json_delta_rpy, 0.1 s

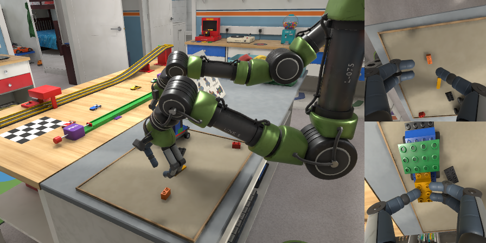R 639 164 115, 3 -1 -100, -100 -8 -3, 15, tips 0 -17 129, 12 15 130, -12 15 131. L 404 400 116, 0 0 -100, 100 -1 0, 37, tips 0 28 130, 12 -27 131, -12 -27 131. Base. Camera -46 802 533, 62 -67 -41, -74 -67 -3

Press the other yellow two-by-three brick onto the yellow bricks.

{"right": {"position": {"x": 0.0, "y": 0.0, "z": 1.6}, "grip": 0.15, "thumb": {"thumb_x": 0.0, "thumb_y": -1.5, "thumb_z": 0.4}, "index": {"index_x": 0.0, "index_y": 1.1, "index_z": -0.1}, "middle": {"middle_x": 0.0, "middle_y": 1.1, "middle_z": -0.1}}, "left": {"position": {"x": 4.0, "y": -5.4, "z": -15.3}, "rotation": {"roll": 0.0, "pitch": 0.1, "yaw": 4.5}, "grip": 0.23, "thumb": {"thumb_x": 0.0, "thumb_y": -2.2, "thumb_z": 0.0}, "index": {"index_x": 0.0, "index_y": 2.0, "index_z": 0.0}, "middle": {"middle_x": 0.0, "middle_y": 2.0, "middle_z": 0.0}}}
